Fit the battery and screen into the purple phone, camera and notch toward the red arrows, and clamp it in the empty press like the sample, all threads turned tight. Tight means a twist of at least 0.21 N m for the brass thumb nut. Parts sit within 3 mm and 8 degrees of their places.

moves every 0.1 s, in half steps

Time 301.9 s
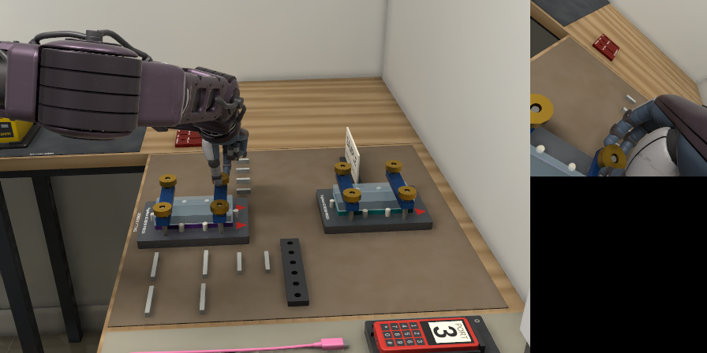C529 R478619466499600500509500600018t512524604i522553605m504556605r491535547l482535543e457551384

R497498501498558499500
R499498502500556500500
R500498500500540500500
hold
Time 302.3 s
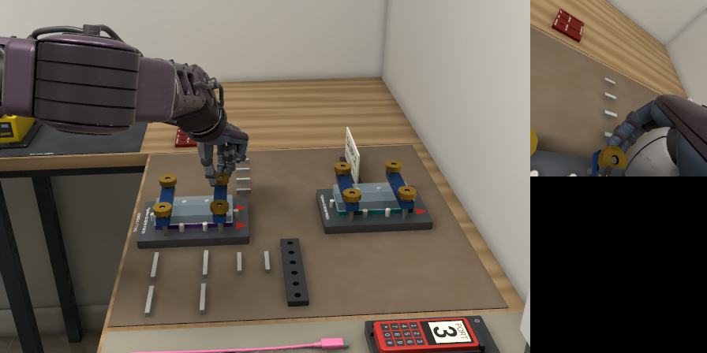C529 R478619466499600500544500590019t513524604i518554605m506556605r491536547l482535543e457550384

R501498498501506498500
hold
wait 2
Rt501515495i500491497m499492497
Rt500501500i500499500m500499500
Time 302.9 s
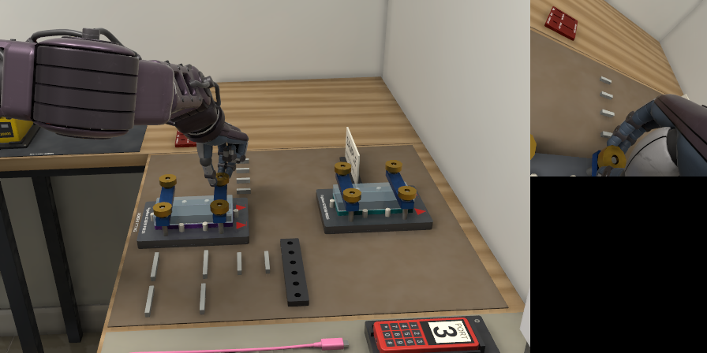C529 R478619466500600501546500589019t513524604i518554605m506556605r491536547l482535543e456551384

Rt500498500i500502500m500502500
Rt500496500i499504500m501504500
R498498499t499492500i499507500m500507500r500500501l500500501
Ri500507499m500507499r500499504l501498502
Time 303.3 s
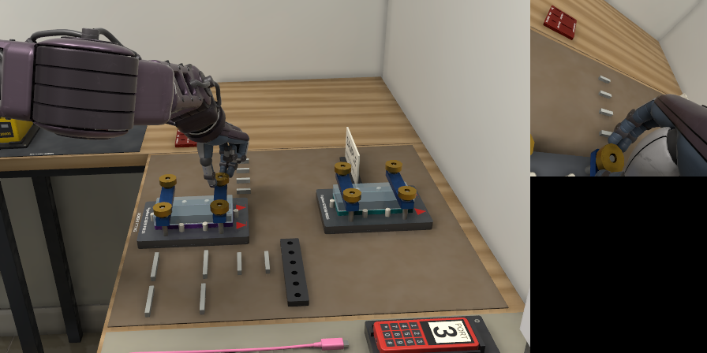C529 R478619466500600500547500588026t514520604i519559606m506560606r491536547l482535543e456551383

Rt499496501i501505500m499503500r500499503l500498504
Rt500499500i501501500r500499505l500499503
R497500501499488502500r500500503l500500502
R497500501499468502500t500501500i501499500m500499500l500500503
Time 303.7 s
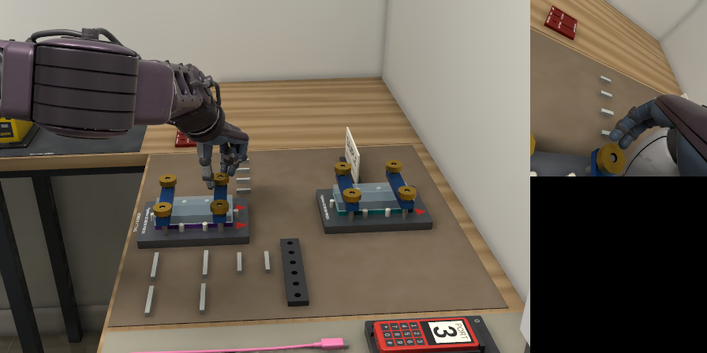C529 R478619466500600500545500589036t513515604i519564605m505564606r491535553l482533547e456550384

R498500499500452500500r500500502l500500502
R498498499501444498500
R498498499501454498500l501500501
R499498502500474500500e502502505
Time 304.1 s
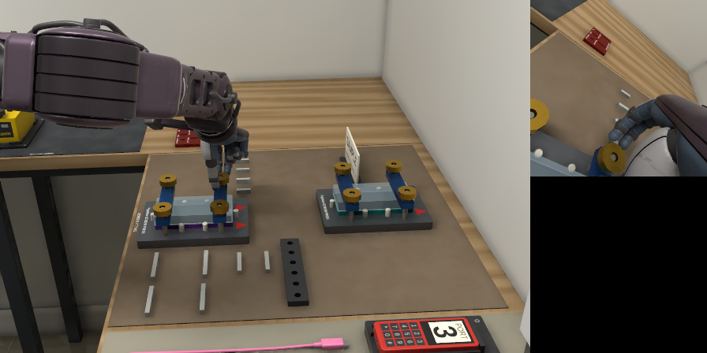C529 R478619465500600500515500599035t513516605i520563605m505564605r492535554l482533549e457549385

Rr500499501
Rl500500501
Rt500505500i500495500m500495500
hold
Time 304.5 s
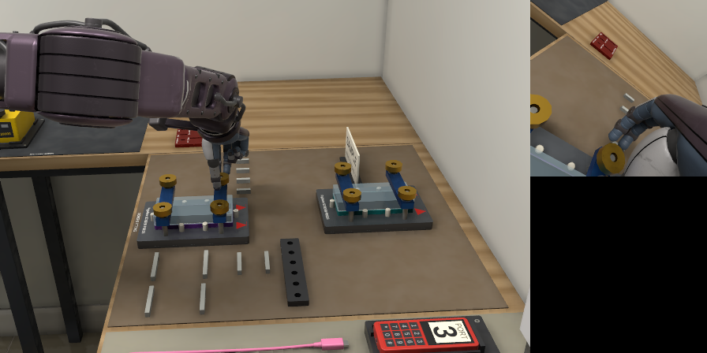C529 R478619466500600500511500599033t513516605i520562605m505562605r492534555l482533550e457549385

Rt500505500i500495500m500495500
Rt500505500i500495500m500494500
Rt500504500i500495500m500494500
Rt500505500i500497500m500500499
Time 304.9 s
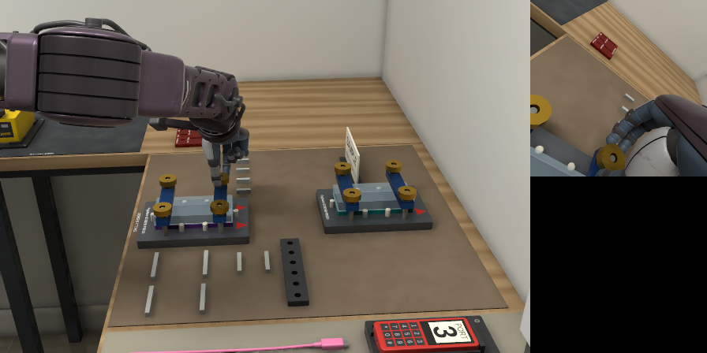C529 R478619466500600500511500599023t513522605i520557606m505558606r492534555l482533550e457549385

Rt500507498i499497499m500496498
Rt501519494i498491497m499490496r500500498l501500498
Rt503527489i498486495m499485494
Rt501521492i499488496m500488495r500500497
R497498501501512498500t501521492i499488496m500487495l500500498
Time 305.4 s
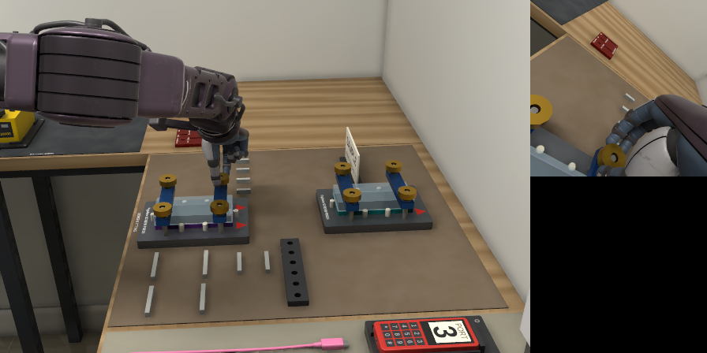C529 R478619466499600500511500599019t514525604i520555605m505557605r492534553l482533548e457549385

R497498501500532500500r500500498e497490496
R497498501498548499500t501522491i498488496r500500498l500500498e497500492
R497498501500556500500t502521492i497489497r500500498l500500498
R499498502500558500500t504522492i497489497m499486495r500500498
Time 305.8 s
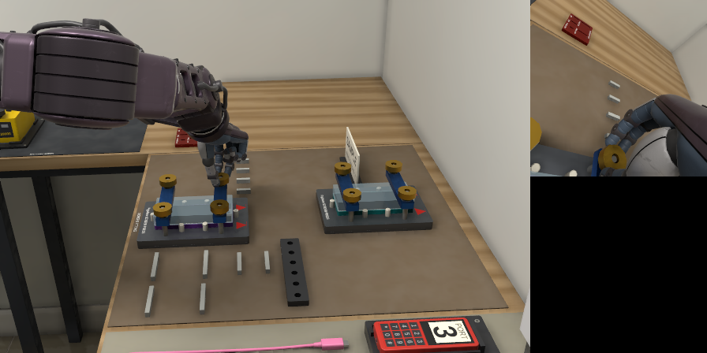C529 R478619466500600500540500592018t510525604i520554605m505557605r492533551l482533545e457549384

R500500500500560500500r500500498l500501498
R502500501500560500500t506525490i498488496m499484494r500501498
R502498501501560498500t507528488i498486495m500482492
R503498499501548498500t507530487i498486495r500501499l500501499
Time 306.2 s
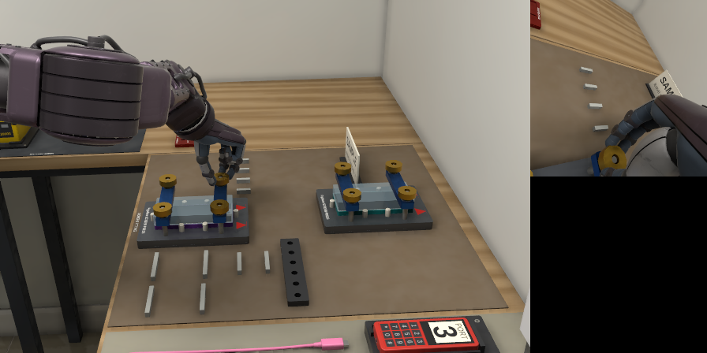C529 R478619466500600500568500573018t510525604i520553605m505557606r492534549l482534544e457553385

R503498499500528500500m499482492r500501499l500501499
Rt508530486
R501498498498504499500
hold
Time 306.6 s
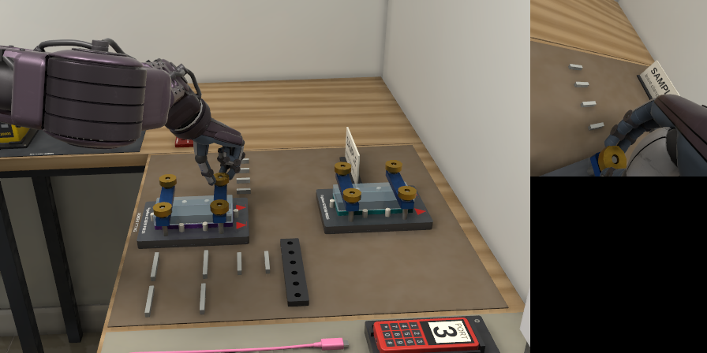C529 R478619466500600501576500564017t510525604i521553605m506557606r492535548l482535543e458554386

Rt509530486r500501499
Rt508523491i498490496m498486494
Rt502508498i499497499m499495498
Rt499499500i500501500m500501500r500499501
